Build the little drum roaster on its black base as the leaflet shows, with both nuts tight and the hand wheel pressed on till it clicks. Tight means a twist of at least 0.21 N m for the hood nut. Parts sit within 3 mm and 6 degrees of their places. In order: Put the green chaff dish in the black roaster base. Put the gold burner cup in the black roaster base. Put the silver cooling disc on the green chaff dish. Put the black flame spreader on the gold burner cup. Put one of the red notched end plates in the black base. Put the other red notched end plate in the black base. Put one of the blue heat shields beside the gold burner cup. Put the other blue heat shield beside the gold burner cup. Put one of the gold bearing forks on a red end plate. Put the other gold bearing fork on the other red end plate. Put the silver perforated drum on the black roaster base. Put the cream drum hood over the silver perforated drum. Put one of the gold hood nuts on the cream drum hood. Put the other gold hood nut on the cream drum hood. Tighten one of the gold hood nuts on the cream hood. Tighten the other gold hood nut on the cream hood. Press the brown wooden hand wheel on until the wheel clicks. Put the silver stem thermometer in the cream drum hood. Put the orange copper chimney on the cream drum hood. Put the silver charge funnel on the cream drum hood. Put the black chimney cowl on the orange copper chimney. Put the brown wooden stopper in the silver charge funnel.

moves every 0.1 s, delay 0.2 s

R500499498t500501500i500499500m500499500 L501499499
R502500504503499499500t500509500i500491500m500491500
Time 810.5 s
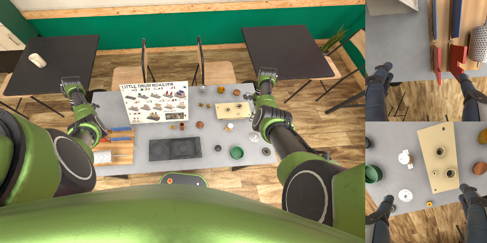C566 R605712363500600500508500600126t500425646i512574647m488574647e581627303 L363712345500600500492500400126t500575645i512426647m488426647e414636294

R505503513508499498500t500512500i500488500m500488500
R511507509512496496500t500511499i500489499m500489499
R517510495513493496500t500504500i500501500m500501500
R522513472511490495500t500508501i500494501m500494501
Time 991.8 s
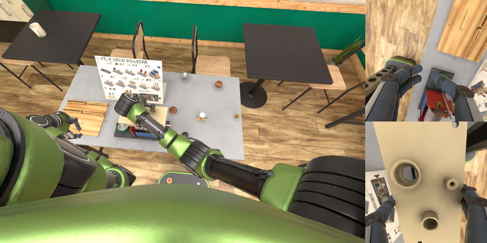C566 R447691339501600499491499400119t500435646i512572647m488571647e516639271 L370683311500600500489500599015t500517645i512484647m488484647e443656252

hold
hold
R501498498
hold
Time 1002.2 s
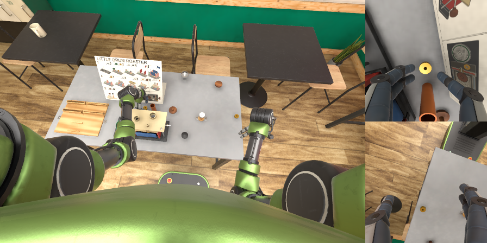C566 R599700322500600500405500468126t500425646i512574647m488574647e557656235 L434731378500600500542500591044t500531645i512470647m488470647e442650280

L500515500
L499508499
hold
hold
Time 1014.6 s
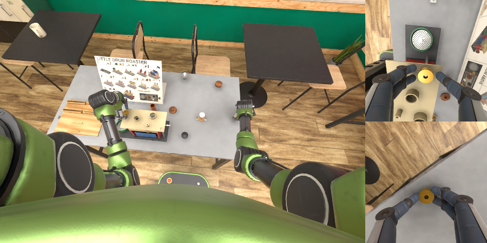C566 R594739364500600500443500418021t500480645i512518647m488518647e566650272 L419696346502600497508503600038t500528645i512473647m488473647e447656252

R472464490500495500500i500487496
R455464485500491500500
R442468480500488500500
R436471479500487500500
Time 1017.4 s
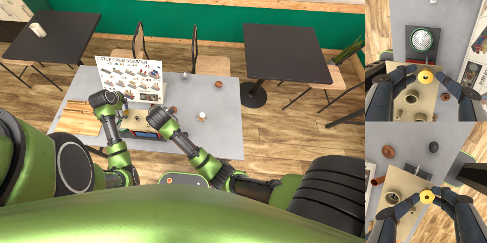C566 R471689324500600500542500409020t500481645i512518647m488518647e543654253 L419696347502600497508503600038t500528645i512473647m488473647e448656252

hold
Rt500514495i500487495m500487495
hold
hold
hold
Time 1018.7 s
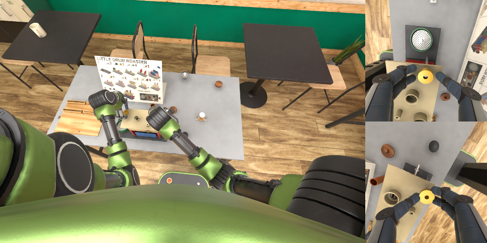C566 R471690324500600500543500409020t500481645i512518647m488518646e543654253 L419696347502600497508503600038t500528645i512473647m488473647e447656252

R502503498500500498500
R502504498
R502505499
R502504499500500499500
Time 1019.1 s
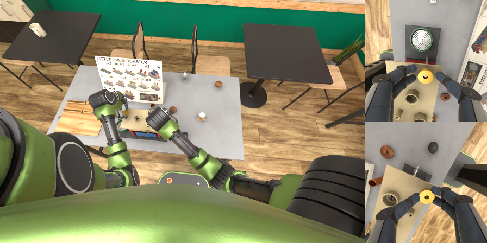C566 R472691324502600500543499410020t500481645i512518647m488518646e543654253 L419696347502600497508503600038t500528645i512473647m488473647e447656252

hold
R501501499
R501503499
R501505499
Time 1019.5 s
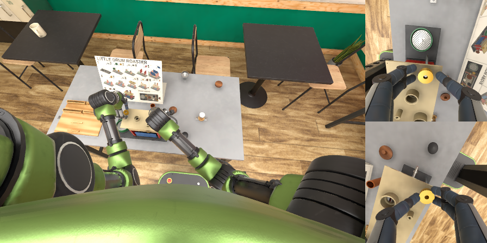C566 R472692324503600500543499409020t500481645i512518647m488518646e543654253 L419696347502600497508503600038t500528645i512473647m488473647e447656252

R501506499
R501506499
R501506498
R501505498
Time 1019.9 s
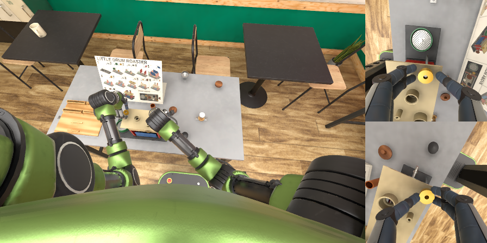C566 R472694324503600500543499410020t500481645i512518647m488518646e543654253 L419696347502600497508503600038t500528645i512473647m488473647e447656252

R501504498
hold
hold
R501499499
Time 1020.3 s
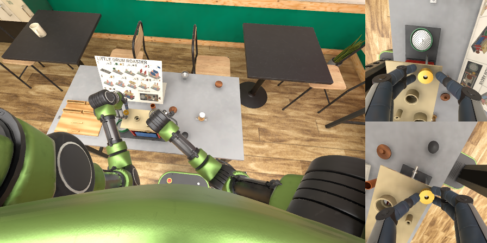C566 R472696324503600500543499409020t500480645i512518646m488518646e543654253 L419696347502600497508503600038t500528645i512473647m488473647e448656252

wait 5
Rt500514495i500489495m500489496 Lt500499500i500501500m500502500
R502499498t500506498i500495498m500495498 Lt500497499i500502499m500503499
Rt500499500i500501500m500501500 Lt500499500i500501500m500501500
Rt500498500i500502500m500502500
Rt500498500i500503500m500503500
Rt500497500i500504500m500504500
Rt500496500i500506500m500505500
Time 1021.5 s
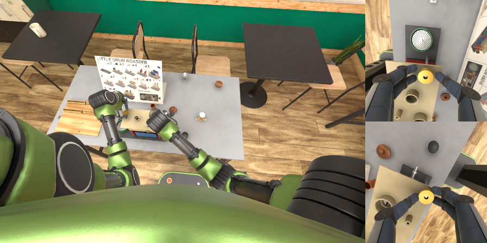C566 R472696324503600500543499410024t500478645i512519646m488519646e543654252 L419696347502600497508503600035t500527645i512474646m488474647e448656252

Rt500496500m500504500 Lm500501500
Rt500498500m500503500
hold
hold
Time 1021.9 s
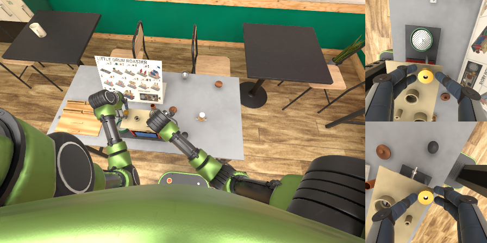C566 R472696324503600500543499410033t500474645i512524646m488524646e543654253 L419696347502600497508503600036t500527645i512474647m488474647e447656252

hold
hold
hold
L502499498
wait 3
R495498489500500502500 L492497492502500501500
R492498482500500503500 L487496487504500502500
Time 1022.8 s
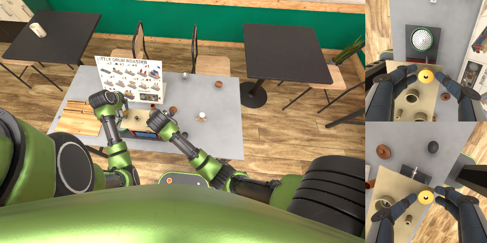C566 R472696324503600500543499410035t500473645i512525646m488525646e543654253 L419696347502600497508503600035t500527645i512474647m488475647e448656252

R507498488 L503496485
R525498503t500501500 L526497490
R527499522500500501500 L536499506
R516500531t500506499 L531499519t500493499
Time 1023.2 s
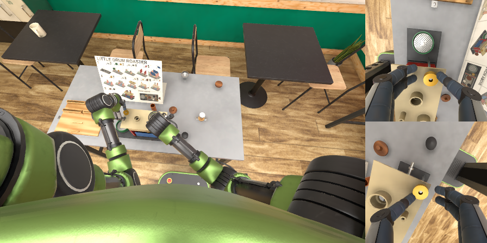C566 R473695321500600500543500410039t500469646i512525646m488525646e547655250 L420695343500600500508500600041t500533646i512474647m488475647e450656247

R495499520 L507499521
R477499503t500501500 L482499515t500498500
R465500490 L465500508t500501500
R463499484 L460499504t500501500i500505499
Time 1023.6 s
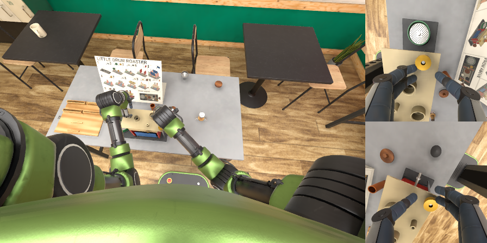C566 R475695328500600500543500410035t500474645i512525646m488527647e544654253 L424695349500600500508500600036t500526645i512472647m488475647e447656250

R480500478m500493499 L472499490i500508499
R502500475m500497500 L489499478
R528500486i500494499m500499500 L517500475i500501500m500505499
R542499503i500498500 L538499482
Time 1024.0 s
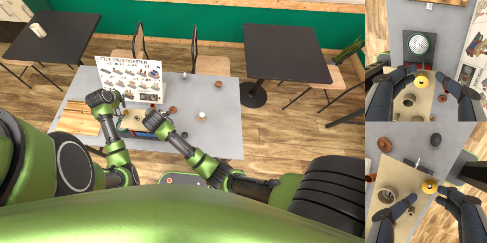C566 R466695323500600500543500410036t500474645i512528647m488525646e541653255 L415695348501600500508500600036t500527646i512475647m488472647e447656254

R534498521 L541498502m500501500
R517500530 L532499518t500495499
R493499520 L505499521m500499500
R475500504 L481500515500500500500
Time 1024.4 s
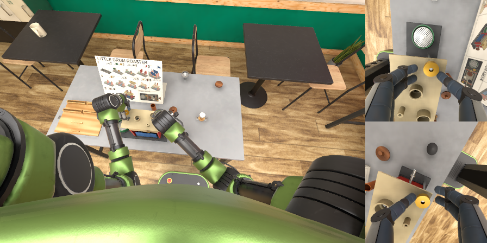C566 R477695324500600500543500410036t500472646i512525646m488525647e547655250 L424695345500600500508500600037t500529646i512475647m488475647e449656246

R465500490 L465500508
R463499484 L460499504
R480499478501500500500m500492499 L472499490i500508498
R502499475m500497499 L489499477i500504499m500506499
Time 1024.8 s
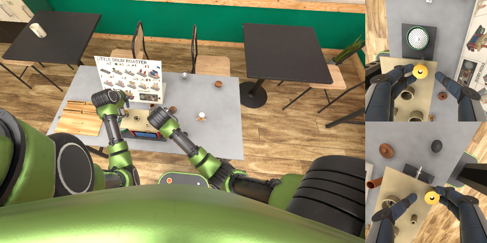C566 R469696326501600500543499410038t500473646i512528647m488530647e541653254 L419695350500600499508501600039t500526645i512469648m488472647e447656252

R527500486i500494499m500499500 L517500474i500501500m500506499
R542499502i500498500m500501500 L538499482m500502499
R534499521 L541498503m500501500
R518500530i500501500 L531499518
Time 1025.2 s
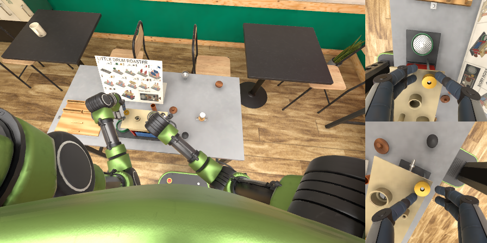C566 R472695320500600500543500410035t500473646i512525647m488525646e545654251 L418695344500600500508500600036t500528646i512475646m488475646e449656249

R493499520 L505499521m500499500
R475500503 L481500515t500499500
R465500490 L465500508
R463499484m500495499 L460499504
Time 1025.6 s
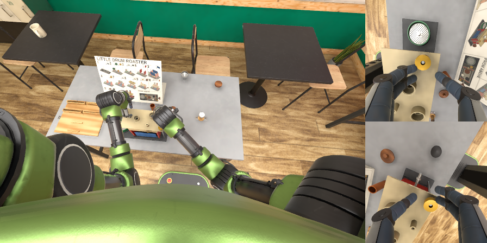C566 R474695328500600500543500410036t500473646i512526647m488528647e544654253 L424695349500600500508501600036t500526645i512472647m488475646e447656250

R480499478m500492499 L472500490i500508498
R502499475i500494499m500497500 L489500477i500504499m500506499
R527500485i500494499 L517500474i500501500m500506500
R542499502i500498500 L538498482m500502500
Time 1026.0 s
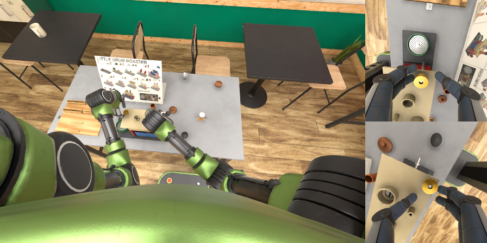C566 R466695323500600500543500410036t500473646i512528647m488525646e540653254 L415696348500600500508500600036t500526645i512475646m488472647e447656254

R534499521 L542497503
R518500531 L532499518
R493500520 L505500521
R475500504 L481500515
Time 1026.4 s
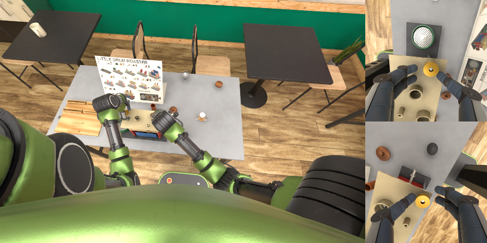C566 R477695324500600500543500410036t500472646i512525647m488525647e547655250 L424695345500600500508500600036t500528646i512475647m488475646e450656246

R465500490 L464500508
R464499486m500495499 L462499505
R486499488m500492498 L482499496i500508498
R509499492i500494499m500497499 L505499489i500504499
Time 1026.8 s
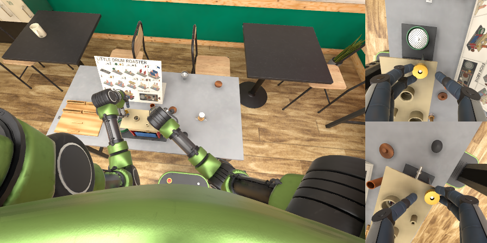C566 R470696326501600500543500410038t500473646i512528647m488530648e541653254 L419696350500600499508501600039t500526645i512470647m488472647e447656252

R519500496i500492498 L515500487i500501500m500508499
Ri500493498m500501500 Lm500506499
Ri500495499 Lm500502500
R503499498i500500501 Lm500499500
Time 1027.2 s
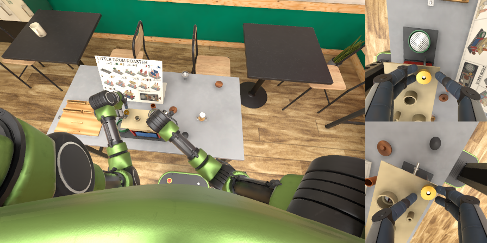C566 R471696324500600500543500410035t500473646i512526646m488525646e544654253 L420696347500600500508500600035t500526645i512475646m488475647e448656251

Ri500502501
hold
hold
R501499499
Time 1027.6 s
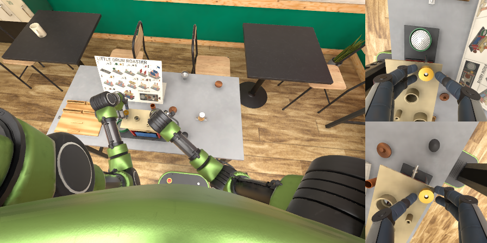C566 R472696324500600500543500410034t500473646i512525647m488526646e544654252 L420696347500600500508500600035t500526645i512475646m488475646e448656250

hold
hold
R495499488 L490499493
R493500481 L484499488
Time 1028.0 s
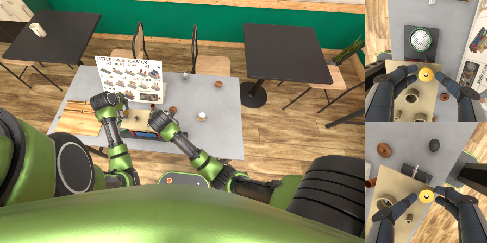C566 R472696324500600500543500410035t500473646i512525647m488526646e544654252 L420696346500600500508500600035t500526645i512475646m488475646e448656249

R508500488 L501499486
R526500504 L525499491
R527500522 L536499506
R516500530t500505499 L531499519t500494499
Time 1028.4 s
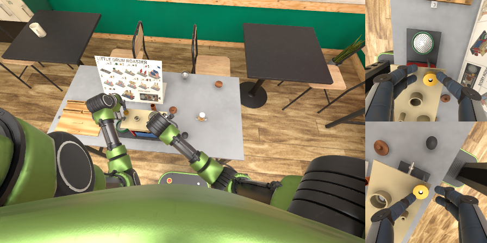C566 R472695320500600501543501410038t500470646i512525647m488526646e545654250 L418696344500600500508500600038t500530646i512475646m488475646e449656248

R495499520 L507499521
R477499503t500501500 L482499515t500499500
R465500490 L464500508
R462499484m500495500 L459499505
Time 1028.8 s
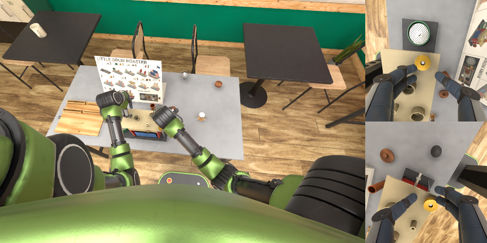C566 R474696328500600500543500410035t500474645i512525647m488528646e544654253 L424696349500600499508501600036t500526645i512472647m488475646e447656250

R480499478m500493499 L471500491i500509498
R502499475i500494499m500497500 L489500477i500504499m500507499
R528500486i500494499 L518500474i500501500
R542499503i500498499 L539498482i500499501m500502500
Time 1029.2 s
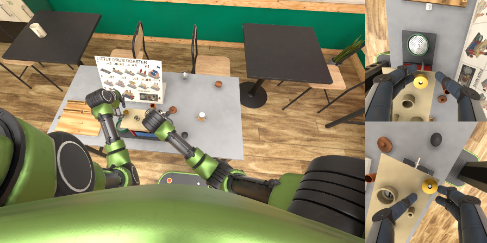C566 R466696323500600500543500410036t500474646i512528647m488525646e541653254 L414696349500600500508500600036t500526646i512475646m488472647e447656254

R535499521m500501500 L542497503
R518500530i500501500 L531499518
R493500520 L505499521
R475500504 L480500515
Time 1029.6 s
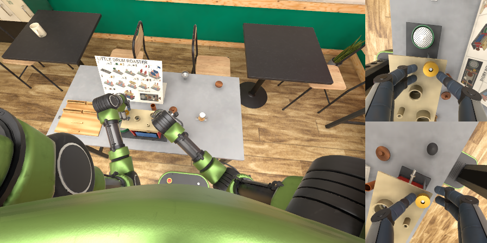C566 R477696324500600500543500410035t500472646i512525646m488525647e547655250 L424696345500600500508500600036t500528646i512474647m488475647e449656247

R465500490 L464500508
R463498484m500495499 L460499504i500506498
R480499478m500492499 L472499490i500509498
R502499475i500494499m500496500 L489499477i500504499
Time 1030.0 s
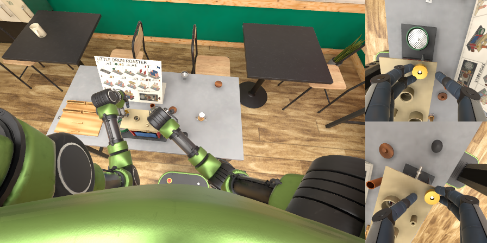C566 R470696326501600500543500410038t500474646i512528647m488530647e542653254 L419696350500600499508501600039t500526646i512470648m488471647e447656252

R527500486i500494499m500499500 L517500474i500501500m500506499
R541499502i500498500 L538499482m500502500
R534499521m500501500 L542498503i500499500
R518500530 L532500518
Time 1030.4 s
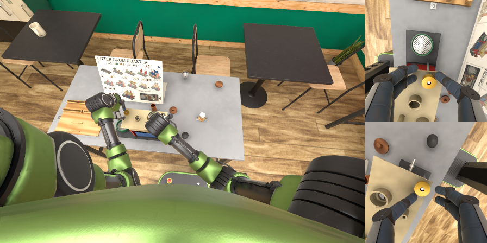C566 R472696320500600500543500410035t500473646i512525646m488525647e545654251 L418696344500600500508500600035t500527646i512475646m488475647e449656249

R494500520 L505499521m500499500
R475499503 L481500515
R465500490 L465500508
R463499484m500495499 L460499504
